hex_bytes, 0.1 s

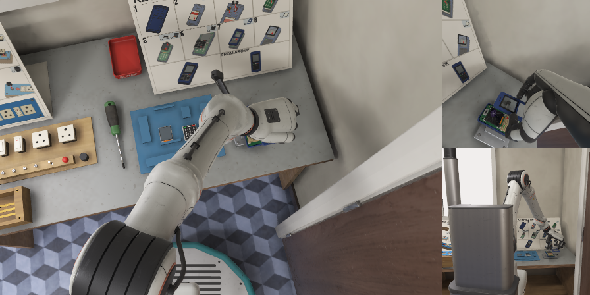R 114 987 368, -3 99 13, 97 0 24, 27, tips 23 32 156, 23 98 157, 10 64 89, -15 61 80, -32 59 72. Camera 1054, -1 96 29, 100 1 0

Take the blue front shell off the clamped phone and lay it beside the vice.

76C8EA808810866806E97800800800800800800800800800800800800800800800
